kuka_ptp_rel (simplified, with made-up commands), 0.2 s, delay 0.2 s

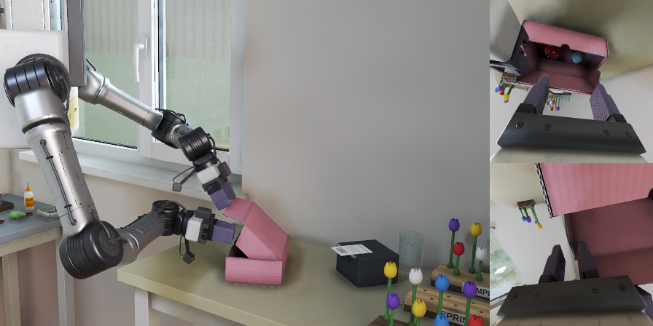R joints 18 27 -64 107 -51 -81 88, 481 -137 1065, 95 -27 -18, 27 96 1, 26. L joints 58 20 -83 109 33 -84 69, 486 -13 1119, 48 -14 -87, 28 96 0, 70. Torso joints 586. Base. Camera 287 -1632 1573, 15 97 -21, 99 -15 2

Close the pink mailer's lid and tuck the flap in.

R: PTP_REL {A1 3.99, A2 6.46, A3 0.12, A4 5.81, A5 13.67, A6 3.11, A7 -9.02}
R: GRIP(0.5)
L: PTP_REL {A1 -0.14, A2 0.19, A3 -0.09, A4 0.19, A5 -0.14, A6 0.03, A7 0.06}
L: GRIP(70.3)
